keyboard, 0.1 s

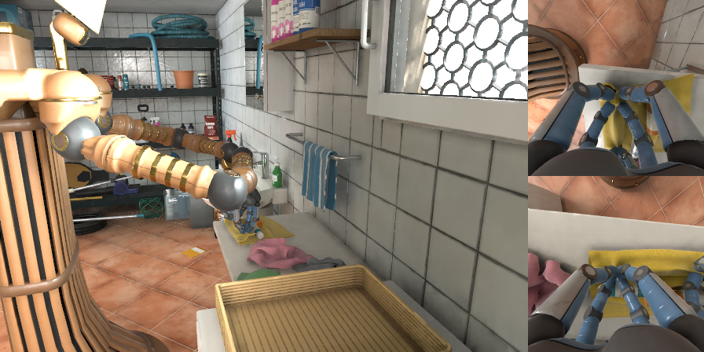R -84 569 1380, 0 100 0, 43 0 90, 2, tips 0 -11 179, 9 0 178, -1 11 178, -13 3 180. L -146 578 1541, 0 100 0, 43 0 90, 17, tips 0 20 175, 17 0 173, 0 -17 173, -17 -1 174. Base. Camera 611, 0 25 97, 100 1 0

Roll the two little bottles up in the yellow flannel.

R> x2 L> r1 w1 z6 thumb 0 2 1 index 2 0 0 middle 0 -2 2 ring -2 1 1
